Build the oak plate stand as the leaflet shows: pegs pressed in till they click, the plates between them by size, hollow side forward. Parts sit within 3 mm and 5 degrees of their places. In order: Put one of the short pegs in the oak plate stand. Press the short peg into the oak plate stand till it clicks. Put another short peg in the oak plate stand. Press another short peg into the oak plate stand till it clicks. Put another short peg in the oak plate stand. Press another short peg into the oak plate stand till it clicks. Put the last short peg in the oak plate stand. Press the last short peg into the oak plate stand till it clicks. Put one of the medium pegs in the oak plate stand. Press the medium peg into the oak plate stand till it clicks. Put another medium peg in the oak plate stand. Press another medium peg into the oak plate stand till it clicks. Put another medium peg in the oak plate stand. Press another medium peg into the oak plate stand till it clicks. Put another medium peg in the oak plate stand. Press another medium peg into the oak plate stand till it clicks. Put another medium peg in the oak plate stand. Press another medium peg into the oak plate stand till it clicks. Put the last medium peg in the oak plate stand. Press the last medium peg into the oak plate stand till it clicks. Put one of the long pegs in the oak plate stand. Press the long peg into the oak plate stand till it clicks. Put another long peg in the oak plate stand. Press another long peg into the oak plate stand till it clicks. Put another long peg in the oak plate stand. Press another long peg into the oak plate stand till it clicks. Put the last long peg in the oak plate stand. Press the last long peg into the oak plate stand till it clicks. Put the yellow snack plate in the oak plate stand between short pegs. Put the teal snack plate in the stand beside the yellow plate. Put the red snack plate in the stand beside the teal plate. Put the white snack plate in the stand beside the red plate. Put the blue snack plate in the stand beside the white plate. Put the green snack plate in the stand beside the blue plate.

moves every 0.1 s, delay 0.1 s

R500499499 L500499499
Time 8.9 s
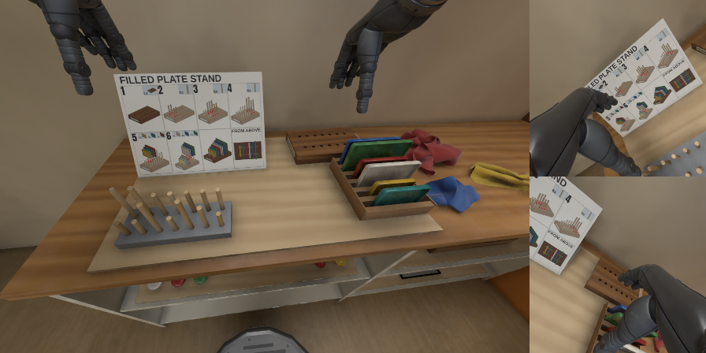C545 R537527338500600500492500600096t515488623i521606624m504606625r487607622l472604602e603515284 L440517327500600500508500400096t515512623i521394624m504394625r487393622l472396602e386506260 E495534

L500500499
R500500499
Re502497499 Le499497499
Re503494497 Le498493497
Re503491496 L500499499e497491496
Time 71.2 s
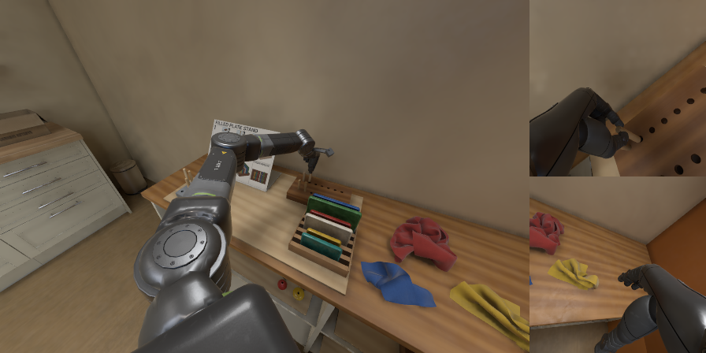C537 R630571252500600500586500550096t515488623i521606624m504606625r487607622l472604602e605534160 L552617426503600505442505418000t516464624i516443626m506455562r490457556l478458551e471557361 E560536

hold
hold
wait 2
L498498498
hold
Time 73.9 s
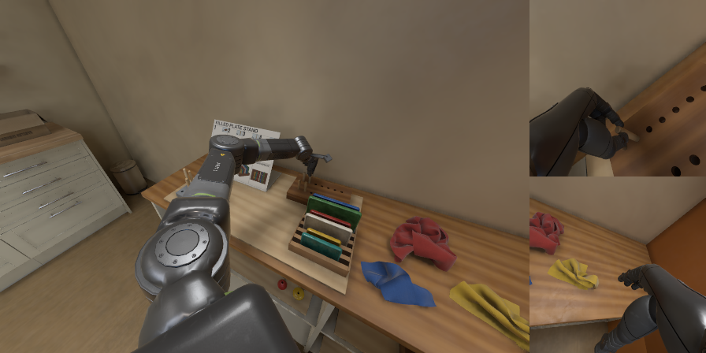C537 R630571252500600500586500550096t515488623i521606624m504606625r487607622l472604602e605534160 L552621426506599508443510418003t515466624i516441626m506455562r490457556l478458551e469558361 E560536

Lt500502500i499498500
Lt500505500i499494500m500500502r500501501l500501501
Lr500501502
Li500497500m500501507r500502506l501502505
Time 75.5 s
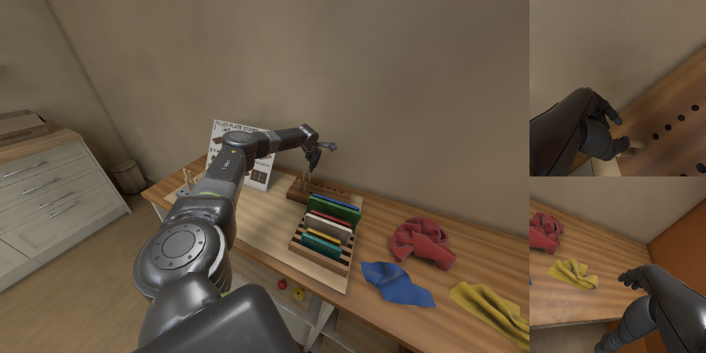C537 R630572252500600500586500550096t515488623i521606624m504606625r487607622l472604602e605534160 L554616429500600500443500418010t515471625i515436626m506457574r490460566l478461560e479556361 E560536

L497514498
L496516498
L496515498
L496514499
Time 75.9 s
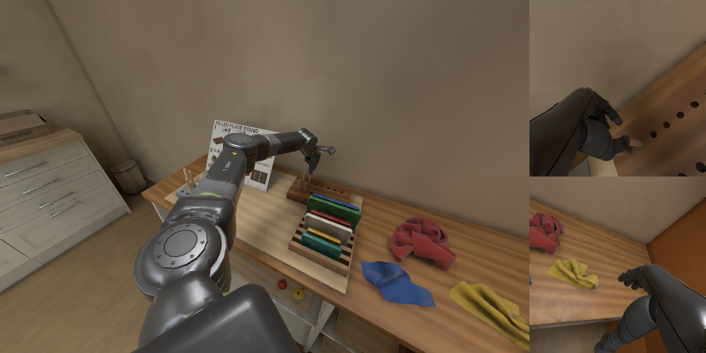C537 R630571252500600500586500550096t515488623i521606624m504606625r487607622l472604602e605534161 L554619430500600500443500418008t515469624i515436626m506457574r490460566l478461560e479558362 E560536

hold
L497512500t499503500
hold
Lt499504501
Lt500505502
L496506501t500506502
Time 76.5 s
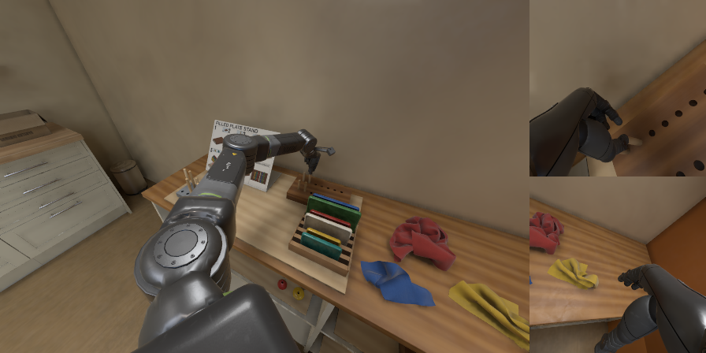C537 R630571252500600500586500550096t515488623i521606624m504606625r487607622l472604602e605534161 L554619430500600500443500418007t515468623i515436626m506457574r490460566l478461560e479558362 E560536

L495498500
L485489498t499507502
L470480493t499503501
L454478487501500499500t500498500
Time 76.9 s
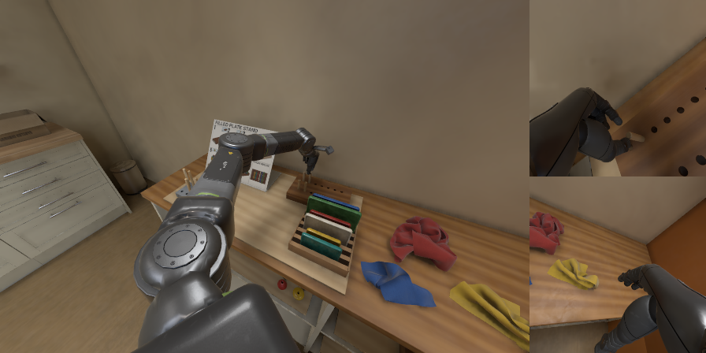C537 R630572252500600500586500550096t515488623i521606624m504606625r487607622l472604602e605534160 L548617428499600500443499418013t515474625i515436626m506457574r490460566l478461560e471556361 E560536

L445482483t500497499
L443488483501501499500
L444490484
L444492484
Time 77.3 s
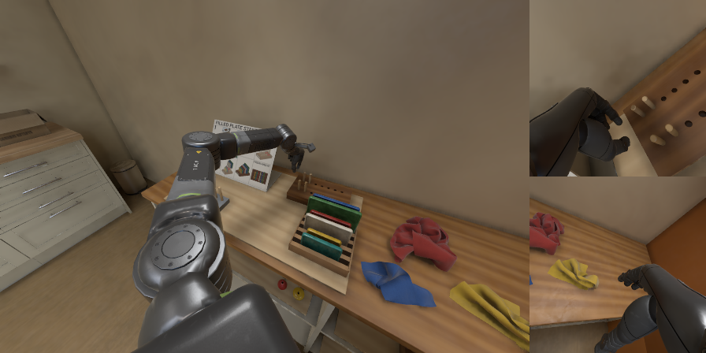C537 R630571252500600500586500550096t515488623i521606624m504606625r487607622l472604602e606534160 L528611423501600502443502418010t515471624i515436626m506457574r490460566l478461560e449554358 E560536

L444492484500500500500
L444491484
L442491483501500499500
L443491483e454502470
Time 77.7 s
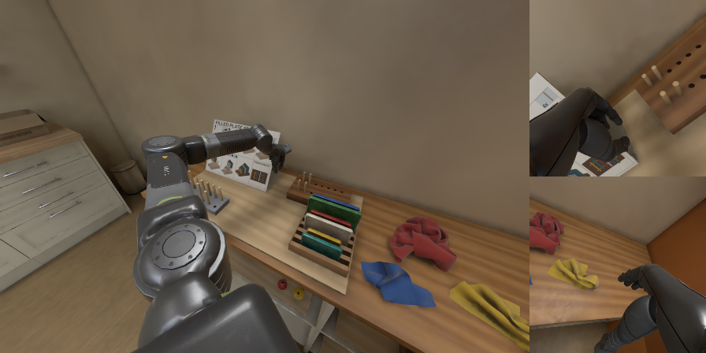C537 R630571252500600500586500550096t515488623i521606624m504606625r487607622l472604602e606534160 L506609417501600502443503418010t515471624i515436626m506457574r490460566l478461560e429553349 E560536

L443491484e456505467
L444491484
L444491484500500500500
L444493484500500500500
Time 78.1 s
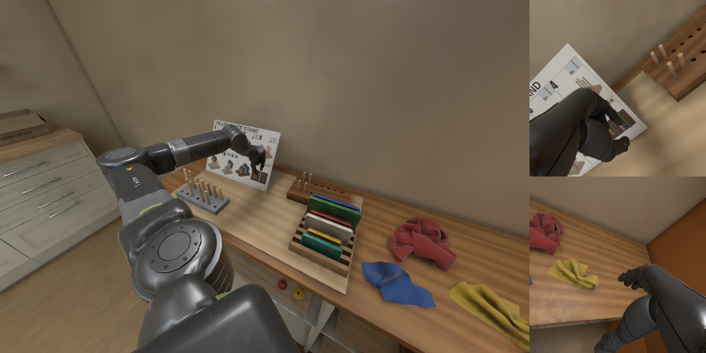C537 R630571252500600500586500550096t515488623i521606624m504606625r487607622l472604602e606534160 L484606411502600503443504418010t515471624i515436626m506457574r490460566l478461560e413555335 E560536

L444492485e470505462
L445491485501500499500
L444491484
L445494485
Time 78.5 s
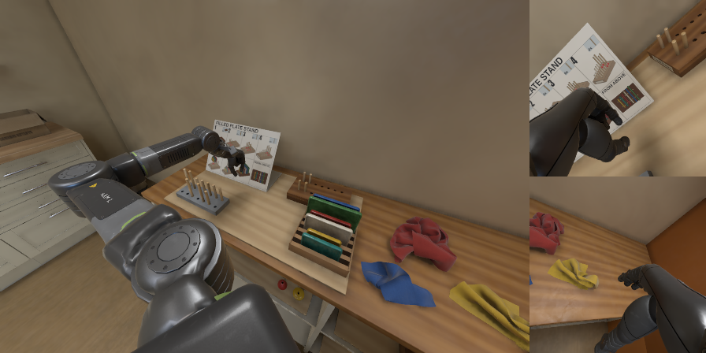C537 R630571252500600500586500550096t515488623i521606624m504606625r487607622l472604602e606534160 L463603405503600505443506418010t515471624i515436626m506457574r490460566l478461560e402557320 E560536

L448500485e484509466
L460508489500500500500
L476516493
L492516498
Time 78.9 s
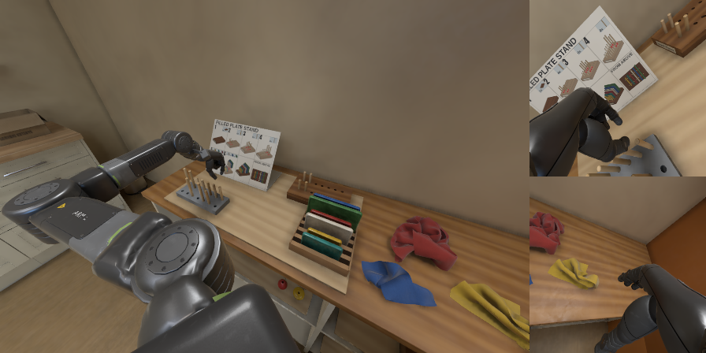C537 R630571252500600500586500550096t515488623i521606624m504606625r487607622l472604602e606534161 L446605401504600505443506418010t515471624i515436626m506457574r490460566l478461560e397559310 E560536

hold
hold
hold
hold
hold
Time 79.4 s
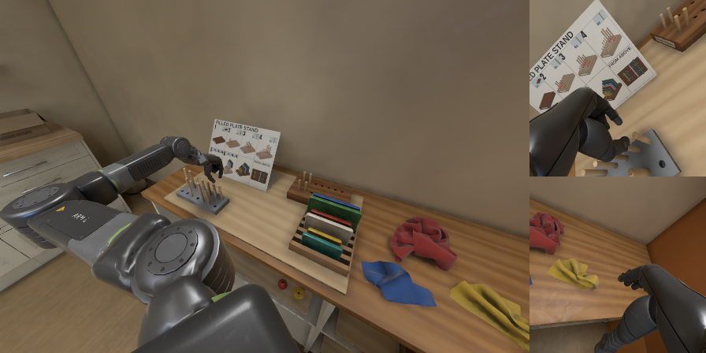C537 R630571252500600500586500550096t515488623i521606624m504606625r487607622l472604602e606534160 L445608401503600505443506418010t515471624i515436626m506457574r490460566l478461560e397560309 E560536

hold
L503500500
hold
hold
L502499500
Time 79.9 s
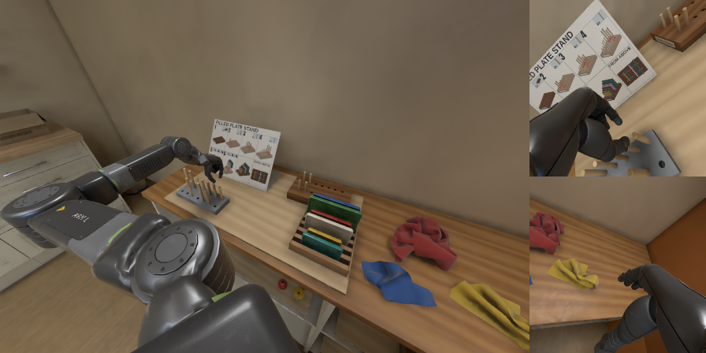C537 R630571252500600500586500550096t515488623i521606624m504606625r487607622l472604602e606534160 L446608401503600505443506418010t515471624i515436626m506457574r490460566l478461560e397560309 E560536

hold
hold
L502506500
L502514501
L502523501
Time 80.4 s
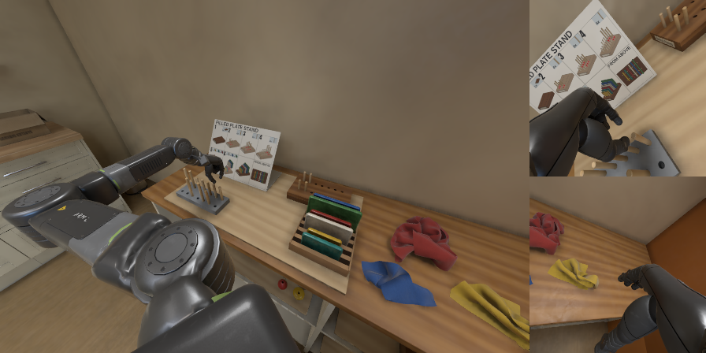C537 R630571252500600500586500550096t515488623i521606624m504606625r487607622l472604602e606534161 L446610401503600505443506418010t515471624i515436626m506457574r490460566l478461560e397560310 E560536

L502527501
L502525500
L502518499t500498500i500504500
L501510499t500496500i500507500
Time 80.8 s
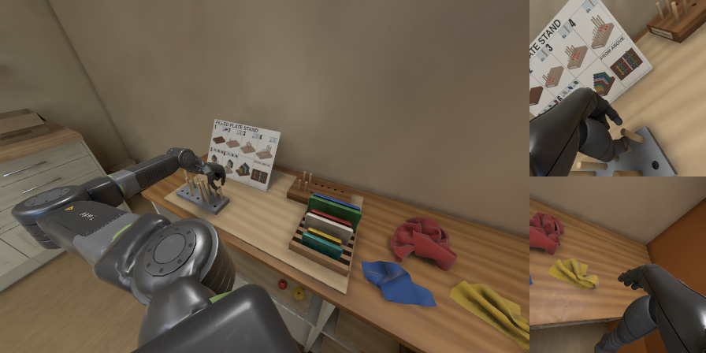C537 R630571252500600500586500550096t515488623i521606624m504606625r487607622l472604602e606534160 L446620401504600505443506418009t515471624i515436626m506457574r490460566l478461560e398562311 E560536

L501504499t500496500
Lt500496500i501507499
Lt500496500i501507499
Lt500499499i500503499
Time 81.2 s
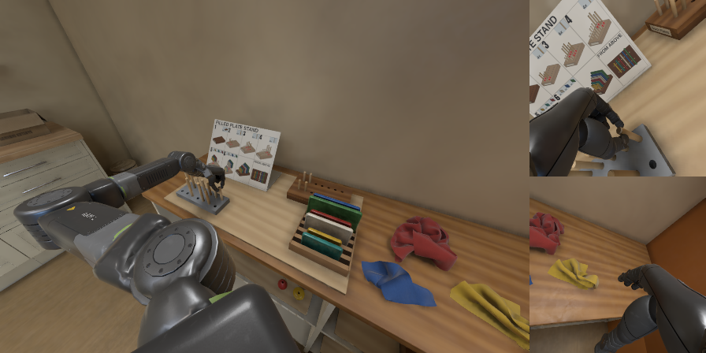C537 R630571252500600500586500550096t515488623i521606624m504606625r487607622l472604602e606534160 L446621401503600505443506418002t515468625i516444626m506457574r490460566l478461560e398563311 E560536

Lt501494498i501507498m500500499r500500499l501500499
Lt501488496i502511496m500500497r500500497l501500497
L501494500t501485495i502513494
L501486500i502513495m500500497r500500497l501500497
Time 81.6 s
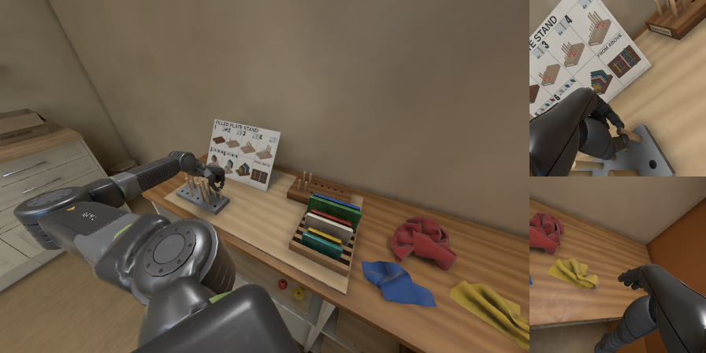C537 R630571252500600500586500550096t515488623i521606624m504606625r487607622l472604602e606534160 L446621401503600505443506418001t515467624i516445625m506457571r490460564l479461557e398562311 E560536

L502475500t501485496i502513495m500500497r500500497l500500498e499495499
L504465499t502486496m500500497r500500497l500500498e499494500
L515463500500502500500i503514495m500500497r500500497l500500498
L533470501500505500500
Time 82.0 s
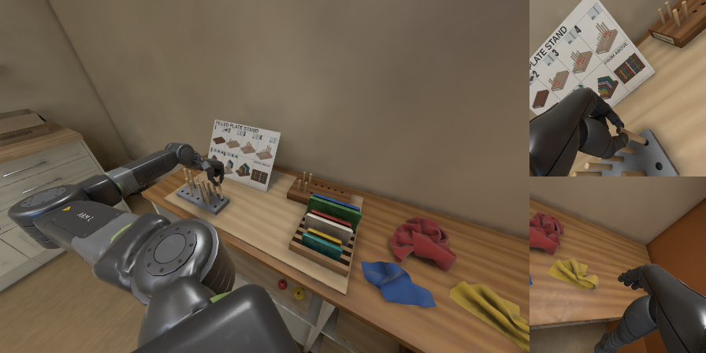C537 R630571252500600500586500550096t515488623i521606624m504606625r487607622l472604602e606534161 L448610401504600505442506418000t515466624i516444626m507457568r490460560l479461555e398560311 E560536

L550479503500509500500m500500497r500499497l500499498
L559486503500510501500
L561489503500510500500m500500497l500499498
L563490502500510500500e521498535
